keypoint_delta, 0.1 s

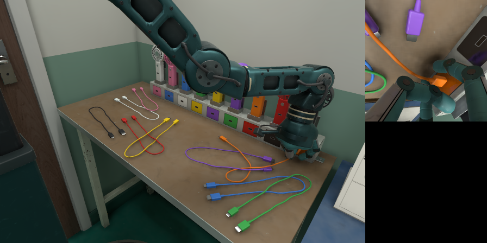R 326 419 524, 29 91 28, 61 -40 68, 31, tips 0 29 106, 18 10 152, -18 10 152. Base. Camera 439, 1 50 86, 100 -1 0

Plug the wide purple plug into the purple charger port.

R498491499497502497503498503t500463528i513507490m487507490
